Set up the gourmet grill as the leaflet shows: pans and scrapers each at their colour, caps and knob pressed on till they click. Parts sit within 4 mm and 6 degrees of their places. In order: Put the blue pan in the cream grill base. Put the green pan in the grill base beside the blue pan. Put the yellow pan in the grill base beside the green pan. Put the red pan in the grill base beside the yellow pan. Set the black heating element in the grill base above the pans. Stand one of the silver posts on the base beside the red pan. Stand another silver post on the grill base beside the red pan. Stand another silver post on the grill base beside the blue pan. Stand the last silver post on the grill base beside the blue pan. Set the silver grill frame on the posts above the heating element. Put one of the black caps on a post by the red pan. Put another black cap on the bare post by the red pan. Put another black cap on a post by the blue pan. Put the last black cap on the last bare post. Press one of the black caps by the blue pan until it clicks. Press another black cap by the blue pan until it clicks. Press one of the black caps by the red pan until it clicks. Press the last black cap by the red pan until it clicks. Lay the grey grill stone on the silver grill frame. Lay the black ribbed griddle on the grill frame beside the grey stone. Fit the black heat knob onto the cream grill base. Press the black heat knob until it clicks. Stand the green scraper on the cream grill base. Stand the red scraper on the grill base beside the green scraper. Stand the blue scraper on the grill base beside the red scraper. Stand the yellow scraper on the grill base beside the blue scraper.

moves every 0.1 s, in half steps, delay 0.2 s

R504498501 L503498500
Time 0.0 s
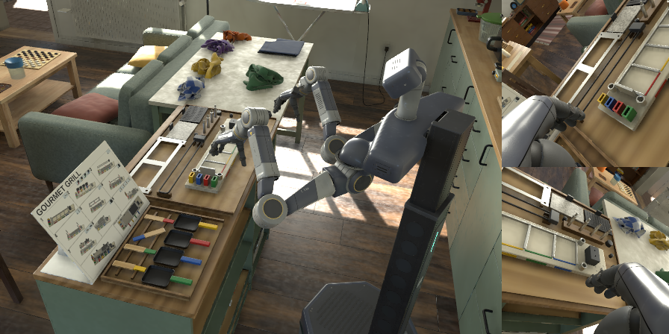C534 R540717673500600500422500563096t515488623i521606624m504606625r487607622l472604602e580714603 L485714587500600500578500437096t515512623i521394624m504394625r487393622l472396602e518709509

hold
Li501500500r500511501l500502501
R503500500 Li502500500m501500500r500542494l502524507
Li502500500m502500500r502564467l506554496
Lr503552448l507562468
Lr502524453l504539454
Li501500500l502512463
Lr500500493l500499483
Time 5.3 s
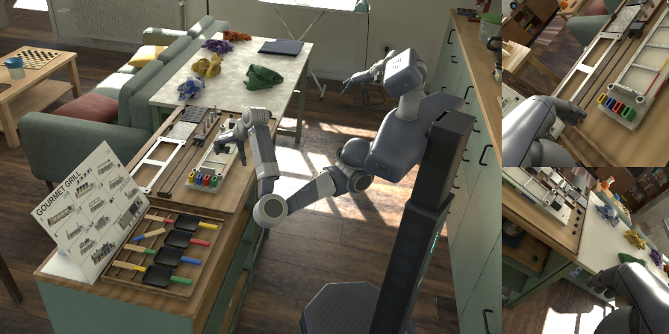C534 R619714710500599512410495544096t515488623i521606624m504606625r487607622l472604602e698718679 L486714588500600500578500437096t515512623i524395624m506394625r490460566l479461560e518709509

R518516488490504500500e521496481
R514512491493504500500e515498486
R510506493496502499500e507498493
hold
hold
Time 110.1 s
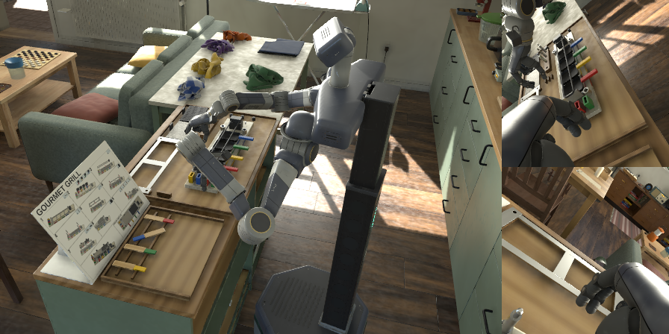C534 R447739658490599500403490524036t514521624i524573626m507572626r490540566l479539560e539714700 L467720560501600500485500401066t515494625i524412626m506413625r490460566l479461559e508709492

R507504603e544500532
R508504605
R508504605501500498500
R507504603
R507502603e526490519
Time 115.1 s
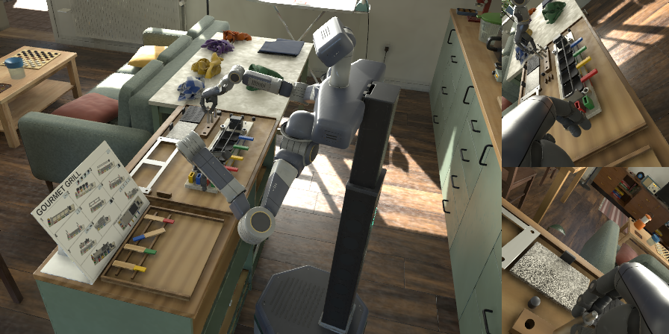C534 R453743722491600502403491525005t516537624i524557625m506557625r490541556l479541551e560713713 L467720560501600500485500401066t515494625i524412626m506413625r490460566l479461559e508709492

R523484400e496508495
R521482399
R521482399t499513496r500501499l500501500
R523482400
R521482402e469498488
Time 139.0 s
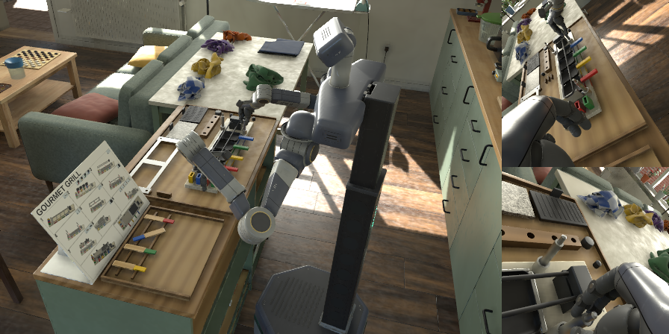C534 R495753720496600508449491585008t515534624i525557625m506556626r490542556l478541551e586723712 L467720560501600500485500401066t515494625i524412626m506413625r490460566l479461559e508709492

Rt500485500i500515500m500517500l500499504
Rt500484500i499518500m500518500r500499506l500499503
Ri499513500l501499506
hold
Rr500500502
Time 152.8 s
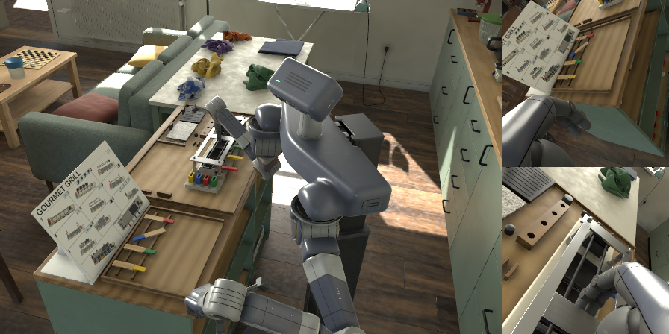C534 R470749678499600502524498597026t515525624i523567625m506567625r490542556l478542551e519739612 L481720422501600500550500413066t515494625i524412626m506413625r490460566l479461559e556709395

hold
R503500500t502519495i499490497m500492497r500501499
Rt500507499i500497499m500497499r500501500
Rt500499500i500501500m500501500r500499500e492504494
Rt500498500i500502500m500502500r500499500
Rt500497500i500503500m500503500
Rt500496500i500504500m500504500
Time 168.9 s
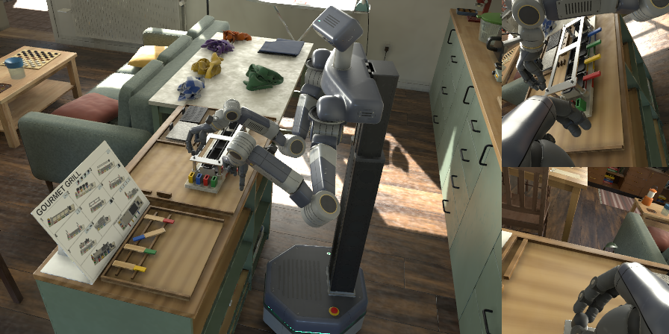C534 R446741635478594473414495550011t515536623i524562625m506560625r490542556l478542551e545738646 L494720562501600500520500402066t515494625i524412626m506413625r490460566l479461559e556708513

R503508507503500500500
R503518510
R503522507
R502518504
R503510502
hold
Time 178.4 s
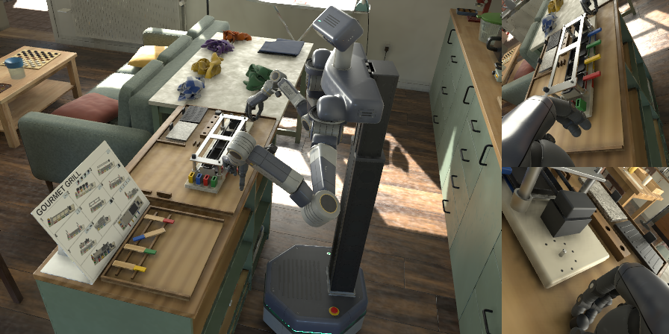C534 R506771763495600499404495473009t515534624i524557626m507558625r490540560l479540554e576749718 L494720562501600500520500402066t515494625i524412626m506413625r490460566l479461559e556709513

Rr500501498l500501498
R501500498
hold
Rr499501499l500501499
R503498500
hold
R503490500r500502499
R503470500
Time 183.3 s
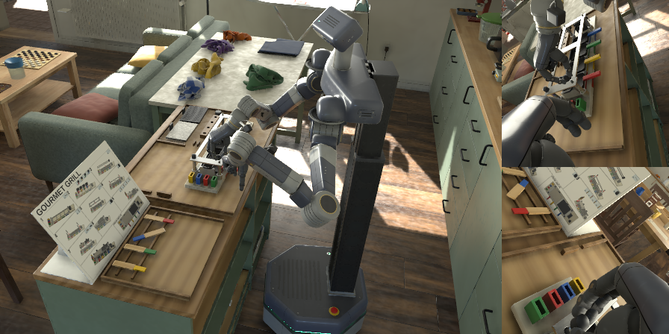C534 R471741628495600499404495473009t515533624i524557626m506558625r490543556l478541551e521734699 L494720562501600500520500402066t515494625i524412626m506413625r490460566l479461559e556709513

hold
R504506505498500499500
R505512506496500495500
R506518505
R503520502
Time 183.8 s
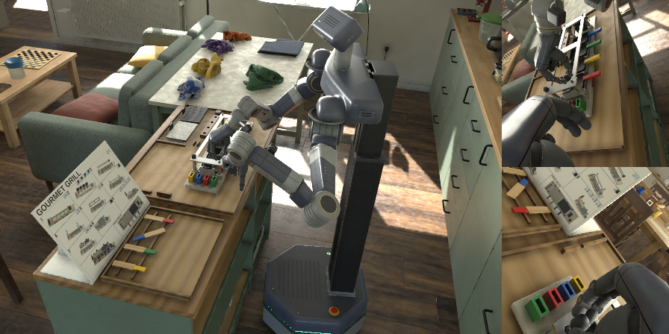C534 R472743629497600498404496473009t515533624i524557626m506558625r490543556l478541551e522735699 L494720562501600500520500402066t515494625i524412626m506413625r490460566l479461559e556709513

R503512500
R502502501
hold
hold
Rt500505499i499496499m500498500
Rt499500500i500499500m500499500
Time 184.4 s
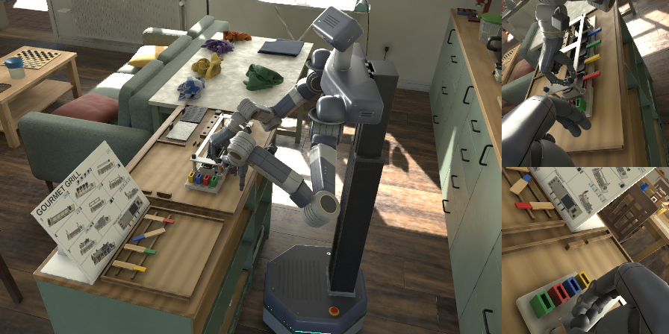C534 R472746629497600497404497473009t515534624i524557626m506558625r490543556l478541551e524737700 L494720562501600500520500402066t515494625i524412626m506413625r490460566l479461559e556709513

Rt500499500i500502500m500501500
Rt500498500i500503500m500503500
Rt501497500i500504500m500504500
Rt500492500i500511500m500509500r500499502l500499501
Rt500489500i500513500m500512500r500497503l500498505
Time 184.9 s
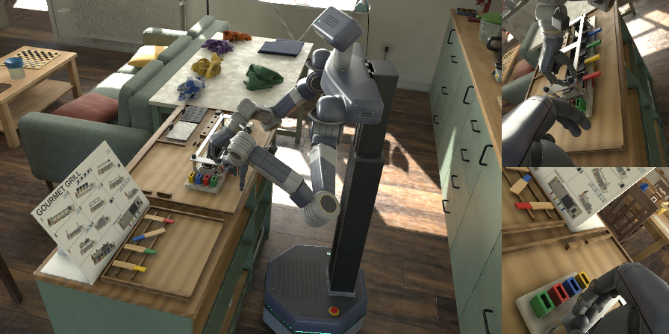C534 R472745629497600497404497473015t515531624i524560626m506561625r490543556l478541551e524737700 L494720562501600500520500402066t515494625i524412626m506413625r490460566l479461559e556709513

Rt500492500r500498506l500499504
Rr500499504l500499503
Rl501499504
Rt500499500r500500502l501499504
Rr500500502l501500504
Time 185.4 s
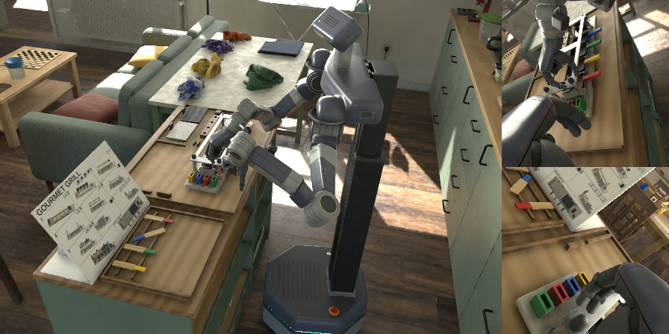C534 R472745629497600497404497473037t515521624i524573626m506573625r490541561l478539556e524737700 L494720562501600500520500402066t515494625i524412626m506413625r490460566l479461559e556709513

Rr500500502
Rr500500502
R503484502r500500502
R503462502r500500502
R502444514
R505436538e478472516
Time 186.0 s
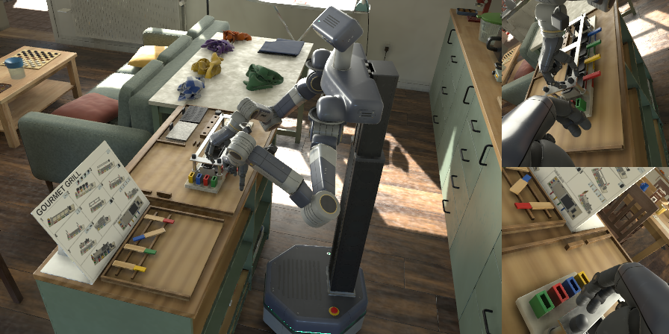C534 R472743629497600497404497473038t515520624i524573626m506573625r490540565l479539560e522735699 L494720562501600500520500402066t515494625i524412626m506413625r490460566l479461559e556709513

R505450568e496486536
R506480591e525510550
R507500603e546524556
R506504608e555526554
R506506605e558524549
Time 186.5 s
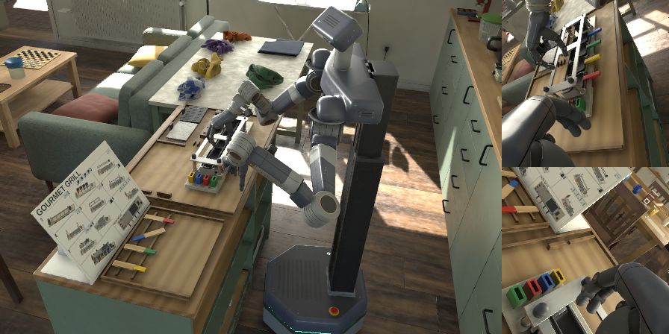C534 R473732645497600497404497473038t515520624i524573626m506573625r490540566l479539560e525735709 L494720562501600500520500402066t515494625i524412626m506413625r490460566l479461559e556709513

R506506605502500501500e558520542
R506504605
R506504605
R507506606
R507506606
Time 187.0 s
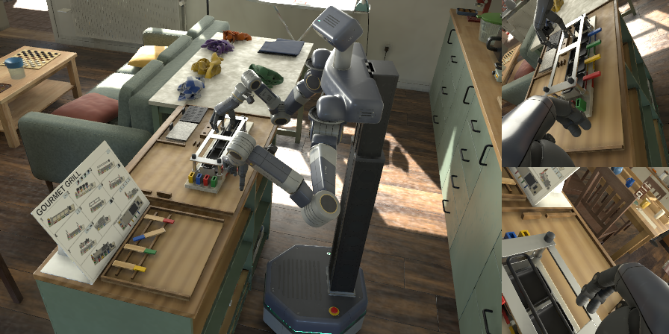C534 R474734672496600497404496473038t515520624i524573626m506573625r490540566l479539560e538740719 L494720562501600500520500402066t515494625i524412626m506413625r490460566l479461559e556709513

R506504605
R506504605e537500524
R506506605502500501500e533496526
R506506605
R506504605
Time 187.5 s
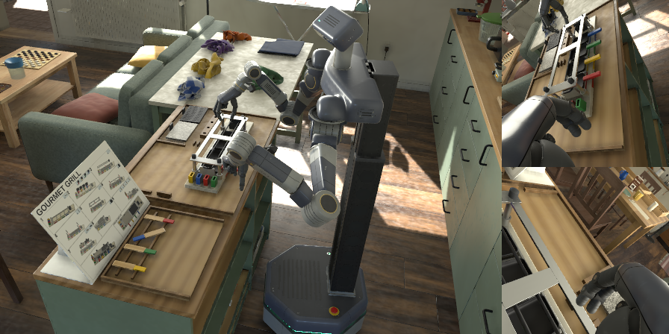C534 R475735704496600498404496473038t515520624i524573626m506573625r490540566l479539560e553742726 L494720562501600500520500402066t515494625i524412626m506413625r490460566l479461559e556709513

R507504606
R507504606
R507506603502500501500
R507506603
R507504603e507474535
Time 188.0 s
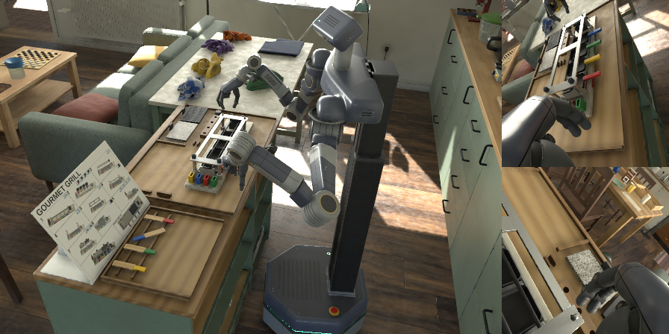C534 R476737733496600498404495473038t515520624i524573626m506573625r490540566l479539560e557739732 L494720562501600500520500402066t515494625i524412626m506413625r490460566l479461559e556709513

R505504602e506470536
R505508602
R506522593502500501500
R505542578
R504562552
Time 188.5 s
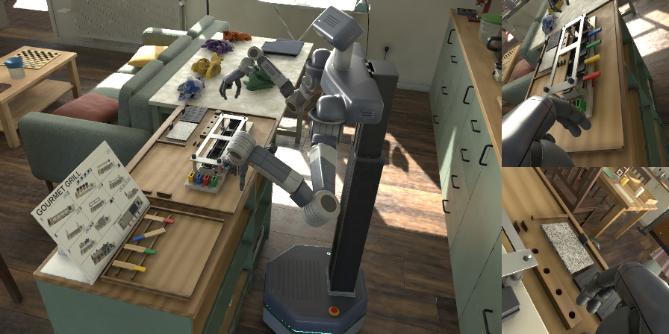C534 R477739762495600498404495473038t515520624i524573626m506573625r490540566l479539560e558732740 L494720562501600500520500402066t515494625i524412626m506413625r490460566l479461559e556709513

R501576526
R503574507
R503560500
R503538500
R501516498
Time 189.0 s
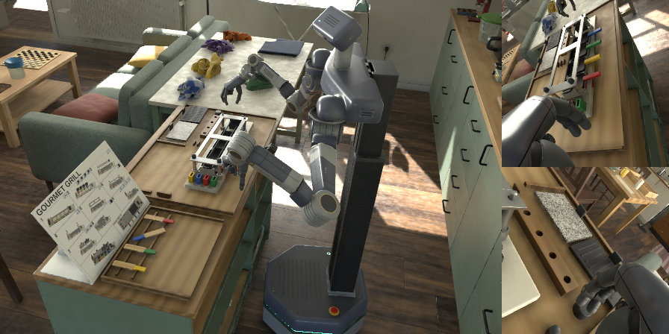C534 R477757772495600498404495473038t515520624i524573626m506573625r490540566l479539560e559735737 L494720562501600500520500402066t515494625i524412626m506413625r490460566l479461559e556709513

hold
hold
hold
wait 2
R502498497
hold
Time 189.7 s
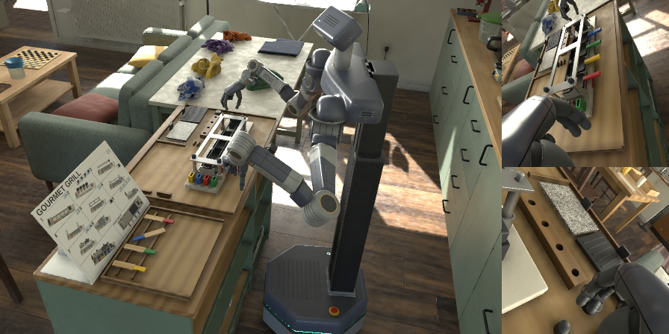C534 R477761771495600499404495473038t515520624i524573626m506573625r490540566l479539560e559736736 L494720562501600500520500402066t515494625i524412626m506413625r490460566l479461559e556709513

R501498498
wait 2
R501520498t500504500i500494499m500496500
R500542497t500505500m500495500
R500546497499500502500i500495500
R500538497t500501500i500499500m500499500e506506495
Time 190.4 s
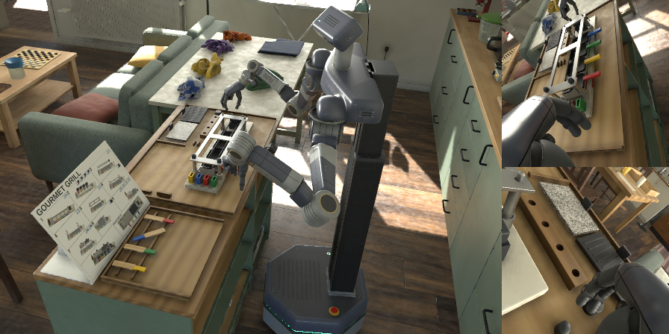C534 R477764771495600499404495473034t515522624i524570625m506571625r490540566l479539560e560738735 L494720562501600500520500402066t515494625i524412626m506413625r490460566l479461559e556709513

R501522498t500505499i500497500m500498499r500500499l500500499
Rt500501500i500499500m500499500r500500501l500499500
Rt500504499i500497499m500497499r500500499l500500499
Rt500500501i499500500m501500500r500500501l500500501
Rt500502500i500497500m500497500
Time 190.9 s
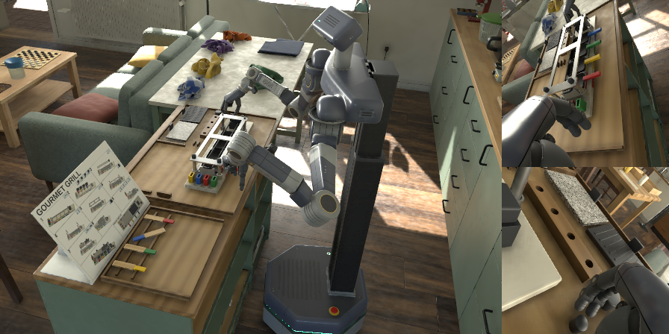C534 R477771771494600498404494473025t515527624i524566625m506567625r490540566l479539559e561739734 L494720562501600500520500402066t515494625i524412626m506413625r490460566l479461559e556709513

Rt500502501i500497501m500497501
Rt500504500i500496500
Rt500504500i500495500m500496500
Rt500505500i500495500m500495500
Rt500504500i500495500m500495500
Rt500499500i500499500m500495500
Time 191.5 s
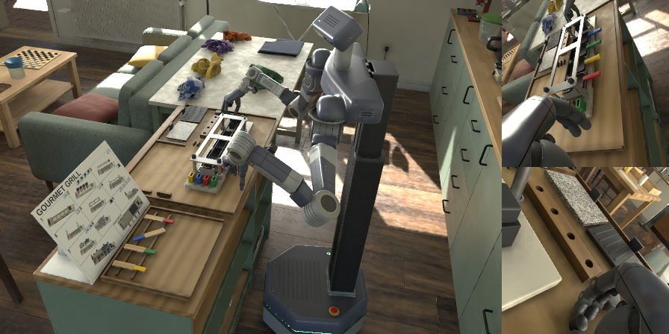C534 R477771771494600498404494473016t515531624i523561625m506563625r490540566l478539560e561739734 L494720562501600500520500402066t515494625i524412626m506413625r490460566l479461559e556709513

Rt500502499i500498499m500499499
Rt500507498i499497499m500498499r500500499l500500499
Rt501513496i499495498m500498498r500500497l501500497
Rt501510498i499496499
Rt501508498i499495499r500500497
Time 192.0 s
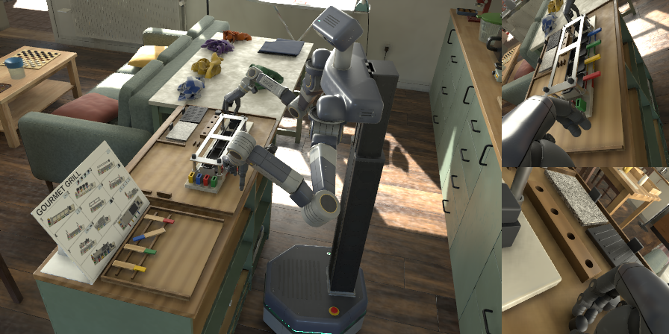C534 R477771771494600499404494473012t515532624i524559626m506559625r490540566l478539560e561739734 L494720562501600500520500402066t515494625i524412626m506413625r490460566l479461559e556709513

Rm500496498r500500497l501500497
hold
Rt501508498m500496499r500500497
R502496501i499494498r500500497l500500498
R503478500l500500498
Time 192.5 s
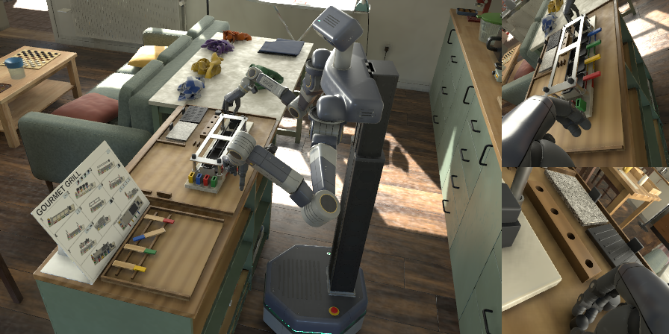C534 R477771771494600498404494473010t515534624i524559626m506559625r490540561l479539555e561739734 L494720562501600500520500402066t515494625i524412626m506413625r490460566l479461559e556709513

R501456496r500501497l500500498
R498440479t502509497i499495498l500501498
R494432456
R491436437t502510497r499501499
R487444422i499494498l500501499
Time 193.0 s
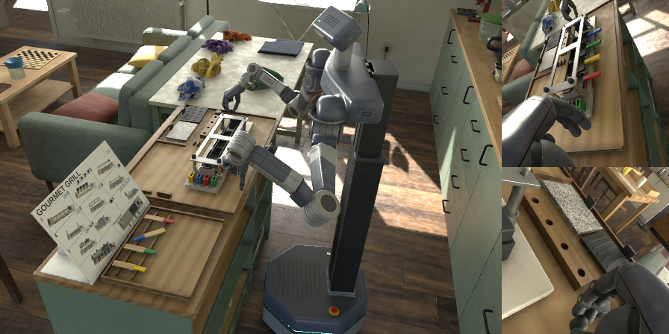C534 R476761767494600499404494473010t515533624i524558626m506559625r491541557l479540552e560738735 L494720562501600500520500402066t515494625i524412626m506413625r490460566l479461559e556709513

R486450416t501511497m499495498r499501499
R486450416r500501499l500501499
R486450416r500502499
R486450416m500495498l500501500e482494502
R487454419
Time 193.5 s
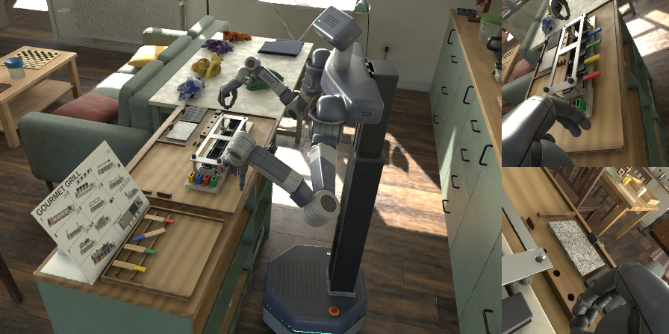C534 R472746746494600499404494473010t515534624i524558626m506559625r490542556l478541551e557740731 L494720562501600500520500402066t515494625i524412626m506413625r490460566l479461559e556709513

R488462427
R492492453
R498520476
R500520493
R503506500
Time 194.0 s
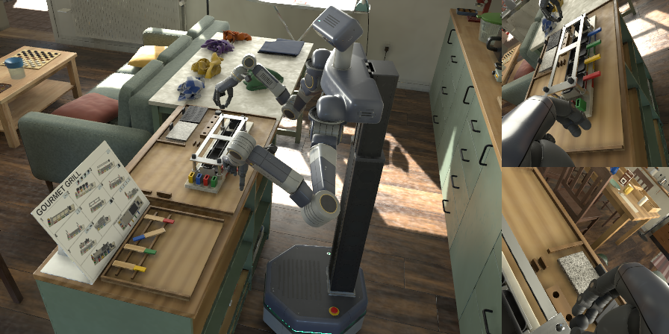C534 R469739728494600499404494473010t515534624i524558626m506559625r490543556l478542551e554740730 L494720562501600500520500402066t515494625i524412626m506413625r490460566l479461559e556709513

hold
hold
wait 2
R502500501
R500500503
hold
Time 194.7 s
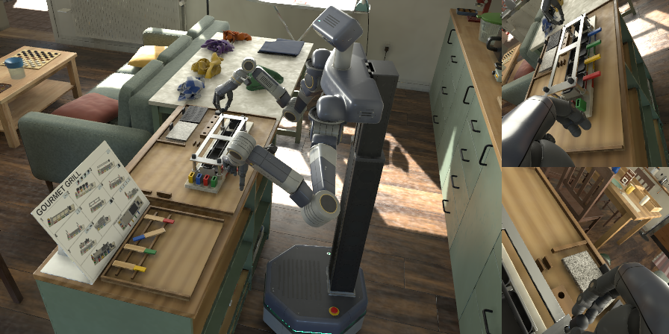C534 R469740727494600498404494473010t515534624i524558626m506559625r490543556l478542551e554740729 L494720562501600500520500402066t515494625i524412626m506413625r490460566l479461559e556709513

hold
hold
R504508501499500502500
R506516502496500505500
R506520502
R503520502
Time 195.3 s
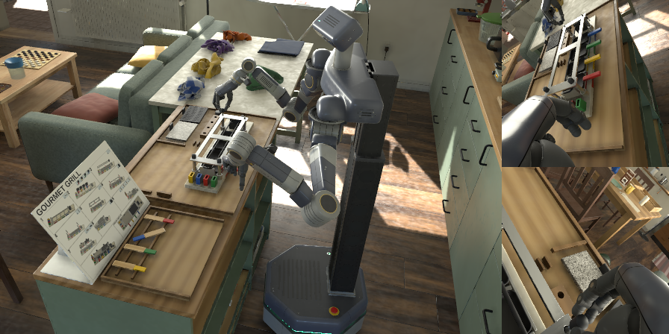C534 R469741728494600498404494473010t515534624i524558626m506559625r490543556l478542551e554741729 L494720562501600500520500402066t515494625i524412626m506413625r490460566l479461559e556709513

R502512501
hold
Rt501510497i498493497
hold
Rt501508498i499495498m500496498
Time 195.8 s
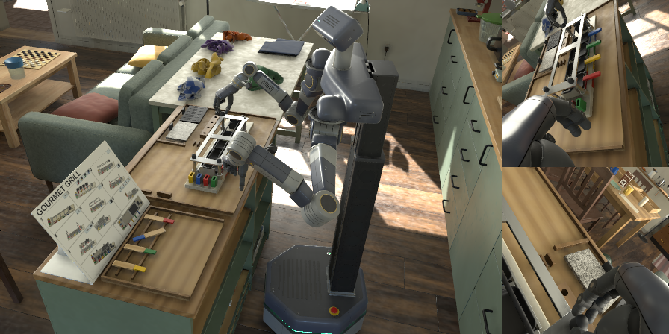C534 R469745728492600497404492473010t515534624i524558626m506559625r490543556l478542551e557743726 L494720562501600500520500402066t515494625i524412626m506413625r490460566l479461559e556709513

Rt500503500i500498500m500499500
Rt500499500i501501500m500501500
Rt500498500i500502500m500503500
Rt500497500i500504500m500504500
Rt500496500i500505500m500505500
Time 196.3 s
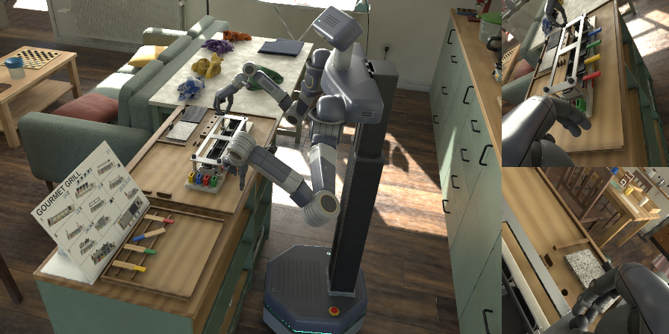C534 R469745728492600497404492473012t515532625i524559626m506560625r490543556l478542551e557743726 L494720562501600500520500402066t515494625i524412626m506413625r490460566l479461559e556709513

Rt500489500i500513500m500511500r500498503l501498503
Rm500510500r500499503l500499503
Rr500498506l501498505
Rr500499503l500499503
Rr500497504
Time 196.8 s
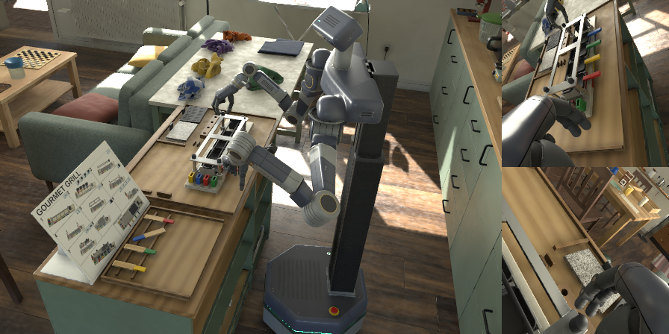C534 R469745728492600497404492473033t515523625i524571625m506570625r490542558l478541553e557743726 L494720562501600500520500402066t515494625i524412626m506413625r490460566l479461559e556709513

Rr500498503l500500502
Rr500499503
hold
R502494501r500501502l500500502
R503476500
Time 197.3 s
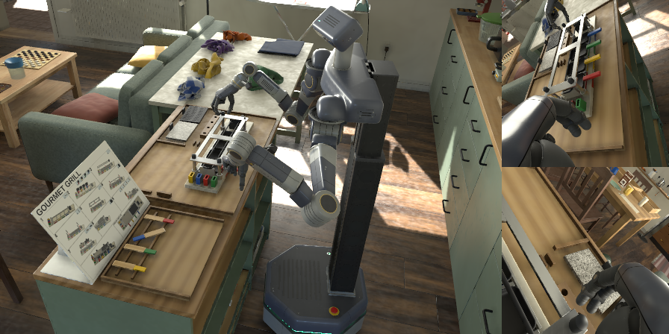C534 R469745728492600497404492473038t515520624i524574625m506573625r490539564l478540557e557743726 L494720562501600500520500402066t515494625i524412626m506413625r490460566l479461559e556709513

R505456504l501500501
R514452522500496500500l501500501
R526462543501492498500
R537498561500488497500
R543532570500486500500
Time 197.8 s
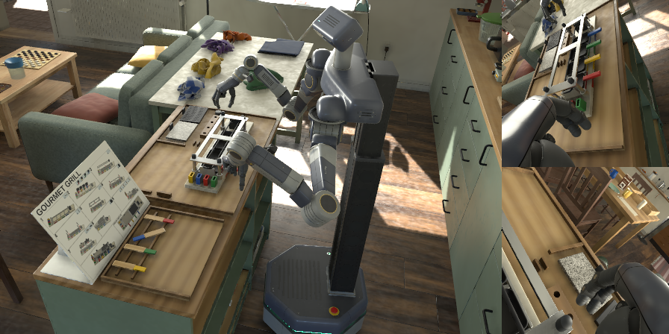C534 R472736733493600497405492470038t515520624i524574625m506573625r490540566l479540559e554738732 L494720562501600500520500402066t515494625i524412626m506413625r490460566l479461559e556709513

R544548576500486500500e537504507
R545548577501484498500
R545548577501484498500
R545548574501486498500
R543548570503488500500
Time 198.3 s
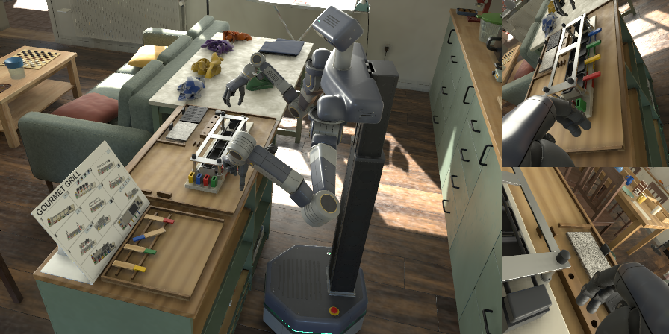C534 R484747753494600497410493457038t515520624i524574625m506573625r490540566l479540560e563739734 L494720562501600500520500402066t515494625i524412626m506413625r490460566l479461559e556709513

R539546563503488500500
R527544542501492498500
R512538521501496498500
R505522506
hold
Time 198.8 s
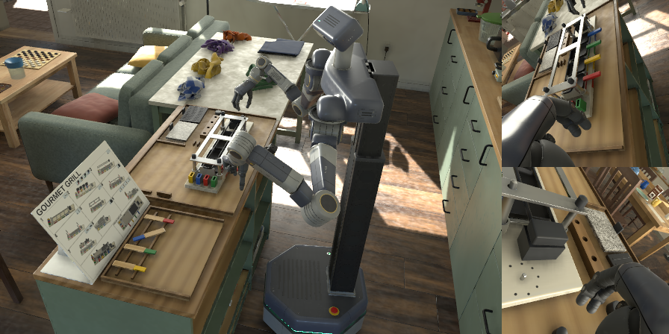C534 R492760767496600497414495449038t515520624i524574625m506573625r490540566l479540560e566737736 L494720562501600500520500402066t515494625i524412626m506413625r490460566l479461559e556709513

hold
hold
hold
hold
R498522499t500505500i500495500m500495500
R497542498502500501500
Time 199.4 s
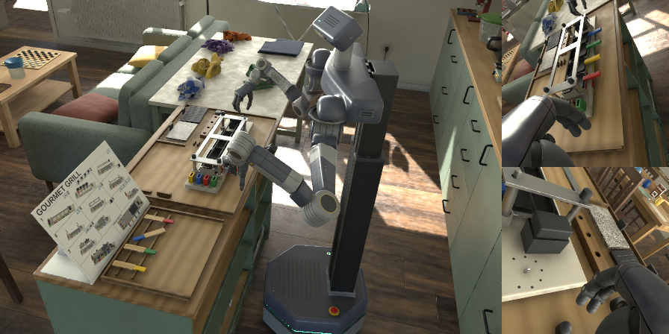C534 R492761767496600497414495449038t515520624i524574625m506573625r490540566l479540560e566738736 L494720562501600500520500402066t515494625i524412626m506413625r490460566l479461559e556709513

R500546497t500505500i500495500m500495500
R501538498t500504499m500498499
R501522498t501508498i499496499m500497499r500500498l500500498
R501508498t500501500i499499500m500499500r499500500l500499500
R502500501t500503500i499498500m500498500r500500499l500500499
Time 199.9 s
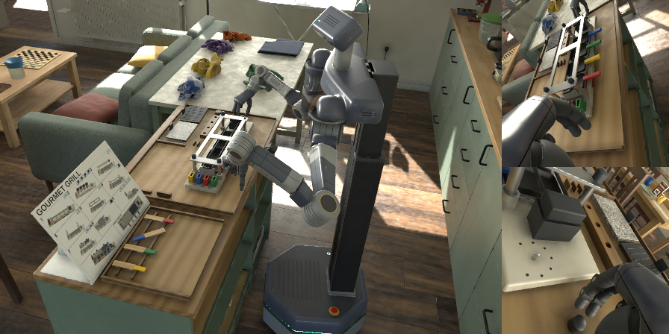C534 R491771767495600498414495449025t515528624i524567625m506567625r490540566l479540559e566740733 L494720562501600500520500402066t515494625i524412626m506413625r490460566l479461559e556709513

Rt500497501i500501500m500501500r500500501l500500501
Rm500501500
hold
Rt500504500i500497500m500496500
hold
Rm500496500
Rt500503500i500496500m500496500
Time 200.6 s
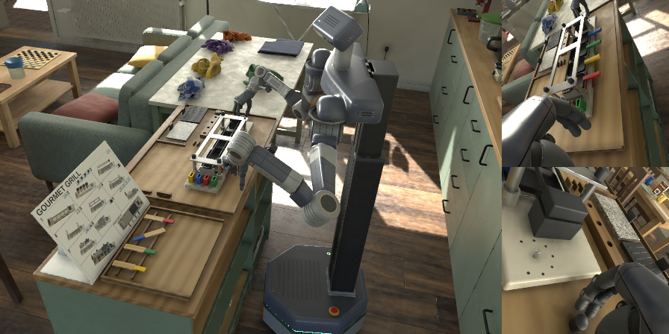C534 R491771767495600498414495449019t515530624i523565625m506564625r490540566l478539559e566740733 L494720562501600500520500402066t515494625i524412626m506413625r490460566l479461559e556709513

Rt500503500m500496500
Rt500503500i500496500m500496500
Rt500499500i500496500m500496500
Rt500501500i501500500m501500500
Rt500506498i500499499m500499499r500500499l501500499
Rt501512497i499498499m500498499r500500497l501500497
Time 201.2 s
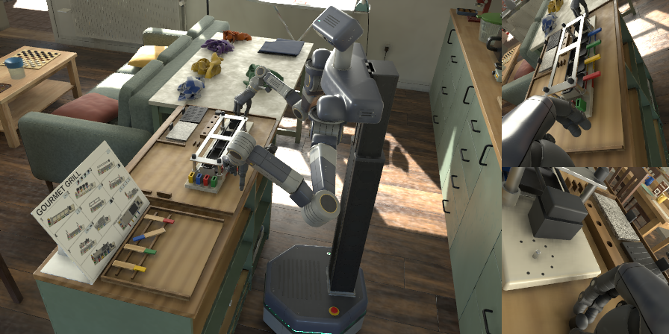C534 R491771767495600498414495449013t515532625i524560625m506559625r490540566l478539559e566740733 L494720562501600500520500402066t515494625i524412626m506413625r490460566l479461559e556709513

Rt501512497i499496499m500496498
Ri499495499m500495498r500500497
Ri499493498m500494497r500500497l500500498
Rt500505498i499495498m500496498l500500498
Rt500506498r500500497l500501498
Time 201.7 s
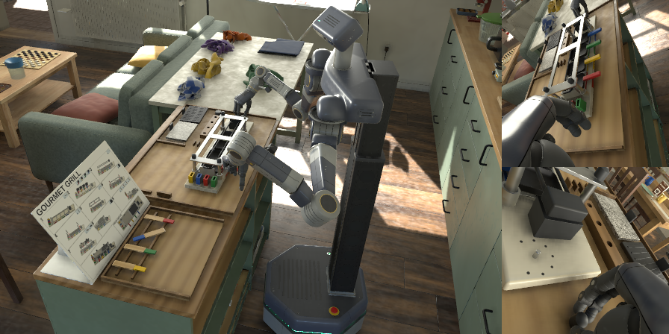C534 R491771767495600498414495449010t516535624i524561625m506560625r490540563l479540557e566740733 L494720562501600500520500402066t515494625i524412626m506413625r490460566l479461559e556709513

R501486498i499496499r500500497l501501498
R501464498i500497499m499497499l500501498
R503442492499498502500e503486517
R505426476499496502500r500501498l500501498
R506426455500492500500
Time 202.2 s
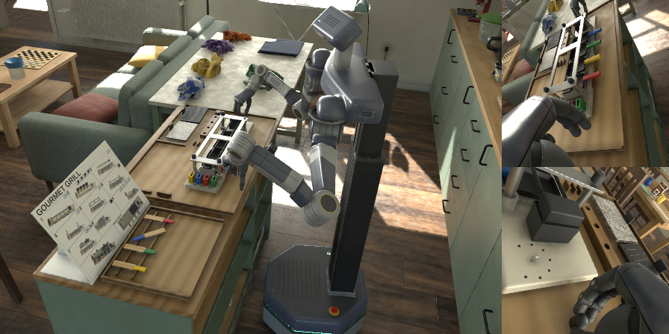C534 R491766767495600498414495449011t515534624i524561625m506559625r490540559l479541553e566739734 L494720562501600500520500402066t515494625i524412626m506413625r490460566l479461559e556709513

R509438430500488500500
R510448414498486499500t501509497i499496499m500496499r500501499
R510454408498484499500t501510497i499495499e501510488
R510456408500484500500t501511497r499502499e513500502
R510454411500486500500t501510497m500495498e523488516
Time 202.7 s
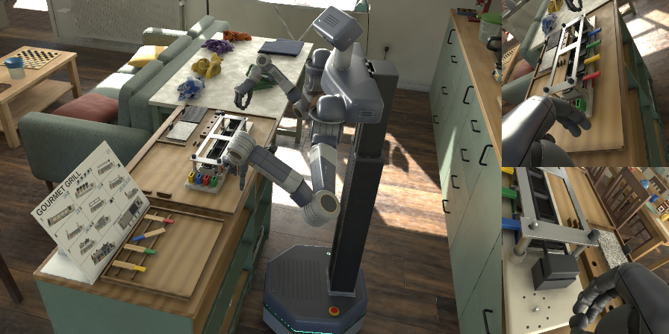C534 R493749750495600498420495441010t515534624i524561625m506559625r490541557l479542551e566740733 L494720562501600500520500402066t515494625i524412626m506413625r490460566l479461559e556709513

R510456411498486499500e525478528
R510460411497484500500i498494498e519474531
R509480430497488500500e511486515
R504512461500494500500
R502524484t501508498i499495498m500496498
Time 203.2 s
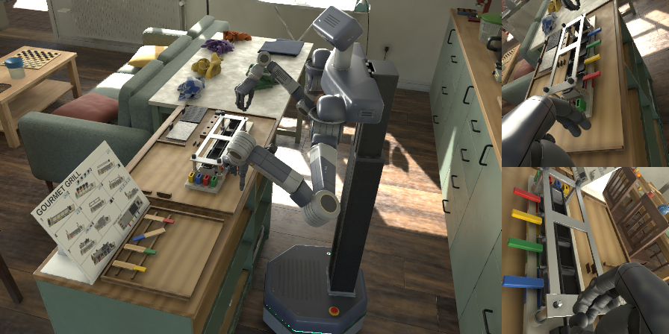C534 R495738727496600497428495430010t516535624i524561625m506559625r490542556l478542551e571736738 L494720562501600500520500402066t515494625i524412626m506413625r490460566l479461559e556709513

R502512497497500500500t501506499i500495499m500497499
hold
R502500501i499496499m500498499
Rt500507498
R500504500503500500500
